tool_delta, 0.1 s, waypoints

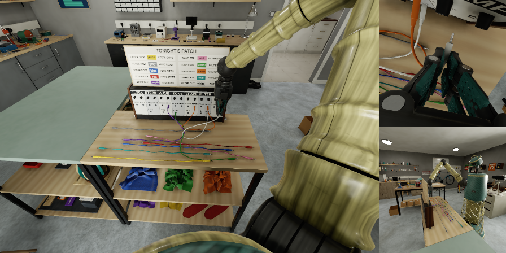R 158 483 699, -2 100 0, 100 2 -4, 8. Base. Head -37 40. Camera 622, 0 65 76, 100 0 0

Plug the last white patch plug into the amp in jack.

R514517517498500501492 B500500500
